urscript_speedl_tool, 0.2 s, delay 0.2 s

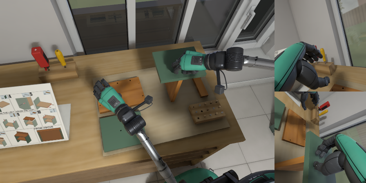R 187 631 463, -11 92 37, -97 -18 16, 16, tips 15 31 124, 23 62 125, 7 63 125, -9 40 66, -21 39 59. L -119 690 419, -30 61 73, 64 70 -32, 54, tips 15 -12 124, 21 -81 126, 3 -81 125, -12 -82 122, -27 -84 109. Base. Camera 880, 1 87 50, 100 -1 0

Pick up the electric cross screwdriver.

speedl(in_tool([0.000, 0.000, 0.000, 0.00, 0.00, 0.00]), a=5) # right
rq_move(194) # right
set_thumb([0.000, 0.000, 0.000]) # right
set_index([0.000, 0.000, 0.000]) # right
set_middle([0.000, 0.000, 0.000]) # right
set_ring([0.000, 0.000, 0.000]) # right
set_little([0.000, 0.000, 0.000]) # right
speedl(in_tool([-0.022, -0.127, 0.049, 0.19, 0.24, -0.84]), a=5) # left
rq_move(112) # left
set_thumb([0.000, 0.000, 0.000]) # left
set_index([0.000, 0.000, 0.000]) # left
set_middle([0.000, 0.000, 0.000]) # left
set_ring([0.000, 0.000, 0.000]) # left
set_little([0.000, 0.000, 0.000]) # left
set_base([0.000, 0.000, 0.00])
